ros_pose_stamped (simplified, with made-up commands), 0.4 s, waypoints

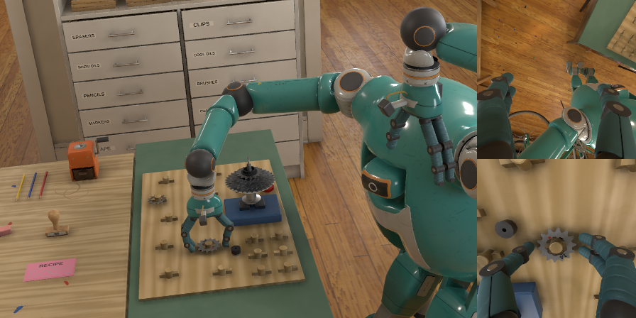R 509 -240 28, 1 -1 -100, 92 -38 1, 69, tips 0 -44 146, 12 42 146, -12 43 146. L 302 320 470, 0 0 -100, 0 -100 0, 126, tips 0 75 145, 12 -74 147, -12 -74 147. Base. Camera 1024 1226 1092, -34 -81 -47, -90 42 -7
right_pose: {position: {x: 0.5090, y: -0.2403, z: 0.0278}, orientation: {x: 0.832, y: 0.555, z: 0.000, w: 0.004}}
right_gripper: {position: 0.0692}
right_thumb: {thumb_x: 0.0000, thumb_y: -0.0438, thumb_z: 0.1455}
right_index: {index_x: 0.0115, index_y: 0.0423, index_z: 0.1465}
right_middle: {middle_x: -0.0115, middle_y: 0.0427, middle_z: 0.1465}
left_pose: {position: {x: 0.3019, y: 0.3196, z: 0.4701}, orientation: {x: -1.000, y: 0.000, z: -0.001, w: 0.001}}
left_gripper: {position: 0.1261}
left_thumb: {thumb_x: 0.0000, thumb_y: 0.0751, thumb_z: 0.1454}
left_index: {index_x: 0.0115, index_y: -0.0741, index_z: 0.1465}
left_middle: {middle_x: -0.0115, middle_y: -0.0741, middle_z: 0.1465}
base: {forward: 0.0000, left: 0.0000, turn_left: 0.000}

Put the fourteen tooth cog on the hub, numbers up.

right_pose: {position: {x: 0.5079, y: -0.2410, z: 0.0270}, orientation: {x: 0.806, y: 0.591, z: 0.001, w: 0.004}}
right_gripper: {position: 0.0616}
right_thumb: {thumb_x: 0.0000, thumb_y: -0.0378, thumb_z: 0.1455}
right_index: {index_x: 0.0115, index_y: 0.0383, index_z: 0.1465}
right_middle: {middle_x: -0.0115, middle_y: 0.0387, middle_z: 0.1465}
left_pose: {position: {x: 0.3022, y: 0.3198, z: 0.4700}, orientation: {x: -1.000, y: 0.000, z: -0.001, w: 0.001}}
base: {forward: 0.0000, left: -0.0002, turn_left: 0.000}
